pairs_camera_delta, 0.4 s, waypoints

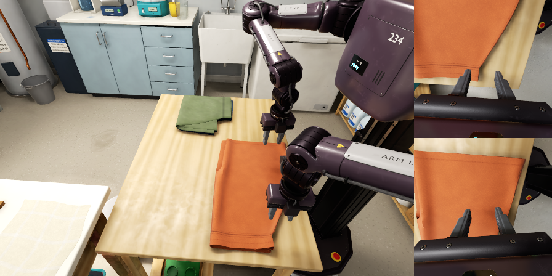R 253 11 859, -1 74 67, 100 -4 6, 44. L 214 224 640, -1 74 68, 100 7 -6, 44. Base. Camera 1505, 1 -74 -68

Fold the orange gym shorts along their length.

R: position x=-123 y=-32 z=-4 rotation rx=+0.1 ry=-10.5 rz=-9.4 | L: position x=-20 y=+17 z=-38 rotation rx=+0.1 ry=-11.3 rz=-10.6 | base forward=+0 left=+0 turn_left=+0.0
